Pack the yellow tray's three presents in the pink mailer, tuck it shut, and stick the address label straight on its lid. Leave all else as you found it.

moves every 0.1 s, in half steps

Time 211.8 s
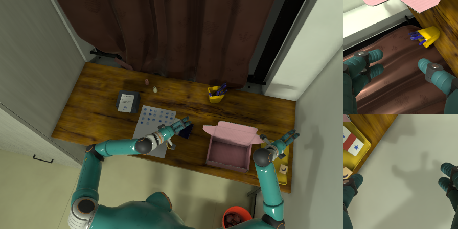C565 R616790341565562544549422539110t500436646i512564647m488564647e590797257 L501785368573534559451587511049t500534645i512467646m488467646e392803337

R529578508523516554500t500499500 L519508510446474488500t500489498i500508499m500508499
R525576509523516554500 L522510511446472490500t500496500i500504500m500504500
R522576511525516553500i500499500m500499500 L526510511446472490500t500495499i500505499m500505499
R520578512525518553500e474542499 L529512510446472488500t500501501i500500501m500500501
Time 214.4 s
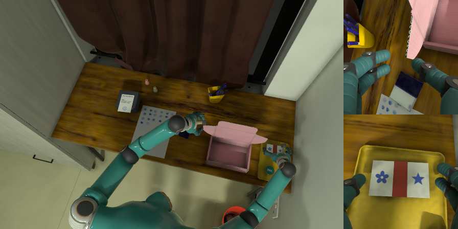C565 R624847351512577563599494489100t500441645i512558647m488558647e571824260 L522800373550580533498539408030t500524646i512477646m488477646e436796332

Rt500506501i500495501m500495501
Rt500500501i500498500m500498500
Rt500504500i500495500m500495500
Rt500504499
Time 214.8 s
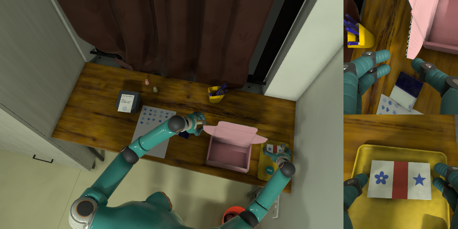C565 R624848352512577563599494489094t500443646i512554647m488554647e571825261 L522800373550580533498539408030t500524646i512477646m488477646e436796332

Rt500503499i500496500m500496500
Rt500502500i500495500m500495500
Rt500502500
Rt500499500i500501500m500500499
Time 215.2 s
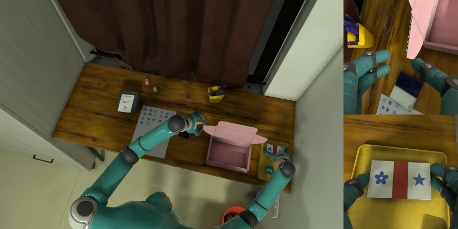C565 R624848352512577563599494489086t500446646i512549647m488551647e571825261 L522800373550580533498539408030t500524646i512477646m488477646e436796332

Rt500504500i500498500m500498500
Rt500508500i500495500m500494500
Rt500512501i500492500m500491501
hold
Rt500512500i500493500m500486500
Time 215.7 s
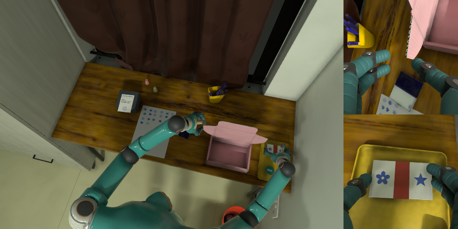C565 R624848352512577563599494489081t500450646i512543647m488552646e571825261 L522800373550580533498539408030t500524646i512477646m488477646e436796332

Rt500510500
Rt500509499m500486500
Rt500506500i500501500m500488500
R500494500t500507500i500501500m500486500
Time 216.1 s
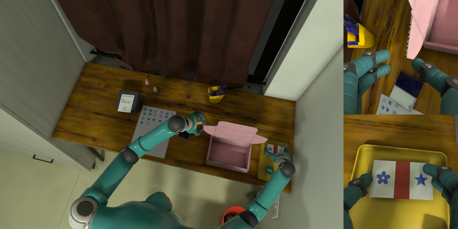C565 R624848352512577563599494489078t500450646i512539647m488552646e571825261 L522800373550580533498539408030t500524646i512477646m488477646e436796332

R500480500
R489458495t500508500
R470438484i500499500
R446432472
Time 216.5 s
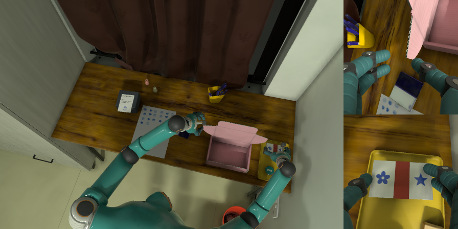C565 R620838349513577563599493488079t500450646i512539647m488552646e571824260 L522800373550580533498539408030t500524646i512477646m488477646e436796332

R425438465500502500500
R411452465
R402462474
R394470491
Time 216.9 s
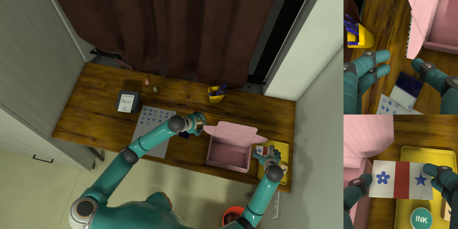C565 R601827343514576563599493487078t500450646i512539647m488552646e567830255 L522800373550580533498539408030t500524646i512477646m488477646e436796332

R390480507
R392490521498500502500
R393498531500502502500
R399518533500502500500
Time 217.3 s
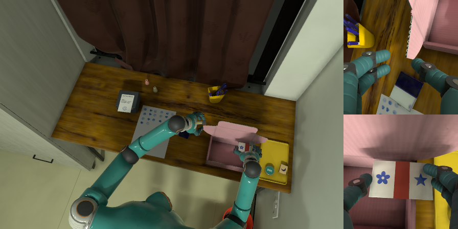C565 R580825347514576563599493486078t500450646i512539647m488552646e559834260 L522800373550580533498539408030t500524646i512477646m488477646e436796332

R408542525
R429562515
R456576503
R480574498500502502500
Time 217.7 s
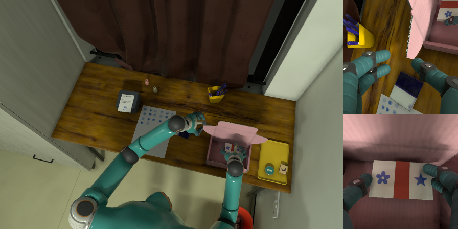C565 R565839350515577562599493485078t500450646i512539647m488552646e549840257 L522800373550580533498539408030t500524646i512477646m488477646e436796332

R494562497
R498544498500500500500e493510475
R500528500
R502514500t500504500m500493500
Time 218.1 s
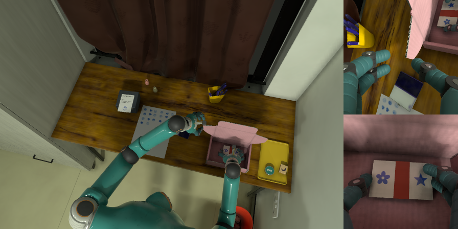C565 R564848350515577563599493485078t500450646i512539647m488552646e546843252 L522800373550580533498539408030t500524645i512477646m488477646e436796332

Rt500501500m500500501
Rt500498500i500502500m500502500
Rt500497500i500503500m500503500
Rt500496500i500505500m500503500
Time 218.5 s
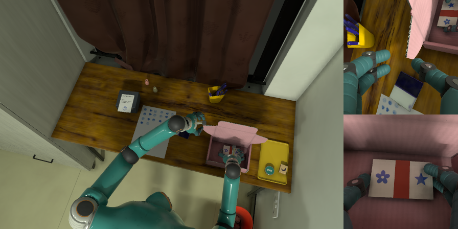C565 R564848350515577562599494485083t500447646i512541647m488554647e546843251 L522800373550580533498539408030t500524646i512477646m488477646e436796332

Rt500493500i500512500m500507500
Rt500493500i500517500m500507500
Rt500495500m500503500
Rt500498500m500499500
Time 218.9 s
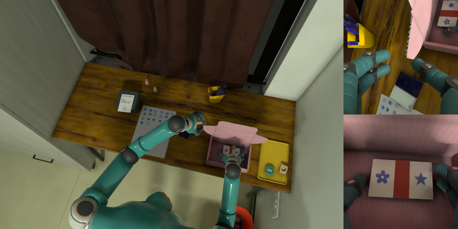C565 R564848350515577562599494485101t500441646i512557647m488560647e546843251 L522800373550580533498539408030t500524646i512477646m488477646e436796332

hold
Rm500498500
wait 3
R500486500500502500500
R498468498502504498500t500503500i500497500m500497500
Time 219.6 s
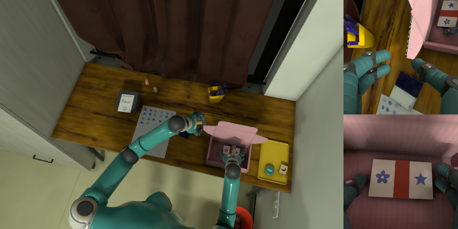C565 R564847350515577562599494484101t500440646i512558647m488558647e546843252 L522800373550580533498539408030t500524646i512477646m488477646e436796332

R497440494504506498500i500498500
R498420484503510496500i500498500m500497500
R512422464503510496500t500503500i500496500m500495500
R528438448502508498500t500503500i500495500m500495500
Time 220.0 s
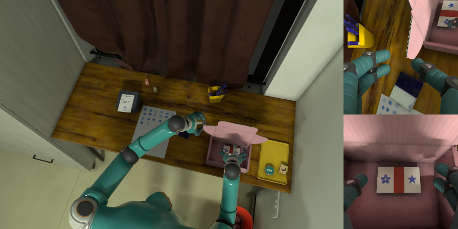C565 R565832346521574563597491478095t500443646i512555647m488555647e548841256 L522800373550580533498539408030t500524646i512477646m488477646e436796332

R553460441502508498500t500503500m500495500
R575476440502506498500t500507500i500495500m500495500e537494459
R588488443502506498500t500503500i500495500m500495500e538494451
R592496446502506498500t500506500i500495500m500495500
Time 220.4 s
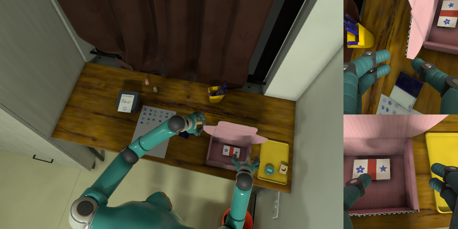C565 R580826333525573563596490473083t500449646i512550647m488549646e555840249 L522800373550580533498539408030t500524646i512477646m488477646e436797332

R593506450504508498500t500501500i500495500m500495500
R591512453504508498500t500506500i500495500m500495500
R589522457503510496500t500502500i500495500
R582526460503512496500t500503500
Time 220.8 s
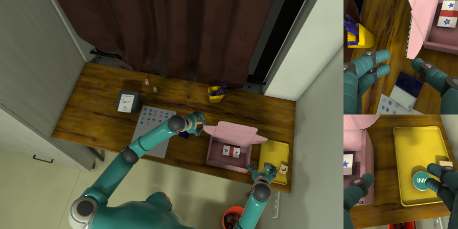C565 R599829323530571564594489467073t500453646i512544647m488543646e558839238 L522800373550580533498539408030t500524646i512477646m488477646e436797332

R560514466504508498500t500502500
R537498475502504498500t500503500
R519494488t500501500i500498500m500498500
Rt500505500i500495500m500495500
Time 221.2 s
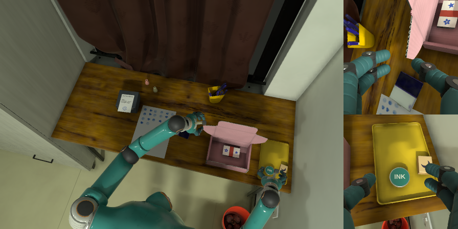C565 R609830318534570563592488463070t500455646i512542647m488542646e559839234 L522800373550580533498539408030t500524646i512477646m488477646e436797332

Rt500501500i500499500m500499500
Rt500501500i500501500m500501500
R500502502t500500499i500502500m500501500
R502516504t500501500i500501500
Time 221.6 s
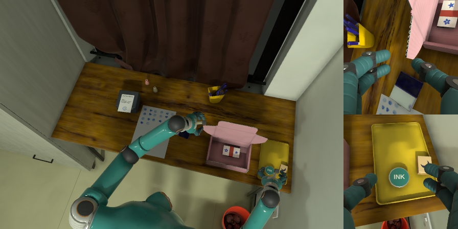C565 R609830318534570563592488463067t500457645i512541647m488541646e559839234 L522800373550580533498539408030t500524645i512477646m488477646e436797332

R505532509t500503500i500498500m500498500
R508552515t500503500i500497500m500497500
R510562519t500502500i500498500m500498500
R510558517
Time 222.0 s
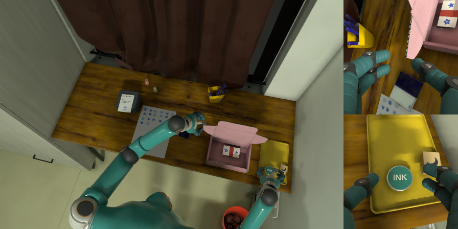C565 R611842321534570563592488464062t500460646i512539647m488539647e555841234 L522800373550580533498539408030t500524646i512477646m488477646e436797332

R508546515t500504500i500496500m500497500
R505530509t500503500i500497500
R503516506i500497500m500497500
R502508502t500504500i500497500m500497500
